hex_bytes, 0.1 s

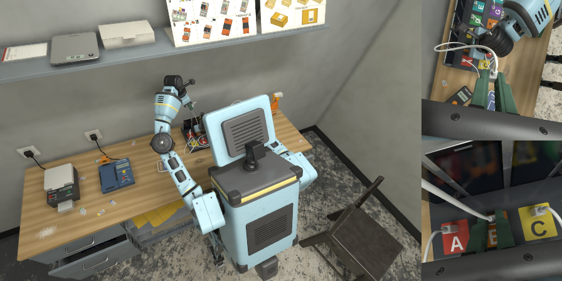R -14 1169 1022, -24 82 52, 91 1 41, 13. L -62 829 889, 38 91 17, 41 -1 -91, 10. Base. Camera 2036, 5 78 62, 100 -6 0

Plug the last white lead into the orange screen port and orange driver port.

7E482982E800800800FF8800800800800800800FFD800800800
